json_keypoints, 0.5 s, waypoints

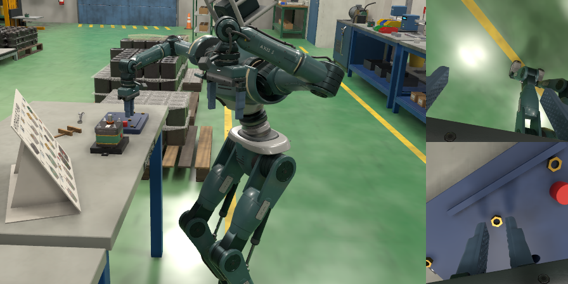R 322 -419 53, 0 1 -100, 75 67 0, 21. L 351 438 294, 0 1 -100, 12 -99 -1, 110. Base. Camera 970 1476 623, -46 -82 -33, -88 48 3
{"right": {"points": [322.3, -420.1, 173.4, 306.7, -433.3, 53.4, 337.6, -405.7, 53.5]}, "left": {"points": [351.2, 436.1, 413.9, 358.4, 373.2, 293.0, 342.8, 502.2, 294.7]}, "base": [0.0, 0.0, 0.000]}

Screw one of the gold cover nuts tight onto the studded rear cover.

{"right": {"points": [321.4, -420.2, 154.9, 306.3, -434.0, 34.9, 336.2, -405.4, 35.0]}, "base": [-0.1, 0.0, 0.000]}
